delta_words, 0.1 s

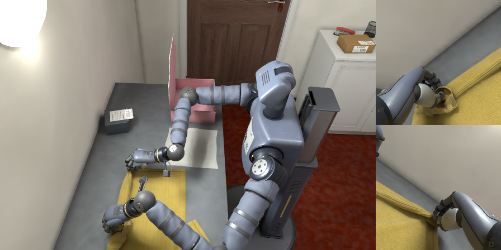R -238 1034 768, -56 83 1, -83 -56 2, 0, tips 15 42 123, 21 54 126, 4 54 125, -12 49 122, -28 51 110. L -258 1041 524, -10 99 0, 99 10 -3, 10, tips 15 -37 123, 21 -61 125, 4 -62 125, -12 -60 122, -28 -63 109. Base. Camera 1879, 1 70 71, 100 -1 0

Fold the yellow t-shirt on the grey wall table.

R tipaway 0t501512495i499491497m500497499r500500500l500500500 L close 7t501494498i500503499m500503499r500503500l500503500
